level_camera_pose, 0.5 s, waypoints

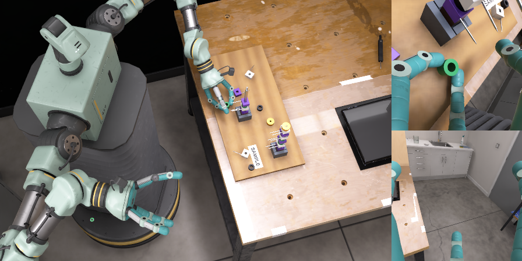R -88 1186 335, 98 7 -20, -21 34 -91, 142, tips 0 -82 147, 71 41 147, -71 41 147. L 68 1704 874, 43 62 -66, 6 -74 -67, 49, tips 0 62 147, 23 -13 146, -8 -3 147. Camera 1749, -2 91 41, 100 2 0
R478796334598507480479534409142t500500500i500500500m500500500 L517926468543562434506426433049t500500500i500500500m500500500

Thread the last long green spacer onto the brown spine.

R478796334598507480478535409142 L521902465552576461540438432034t500500499i496501499m503500499
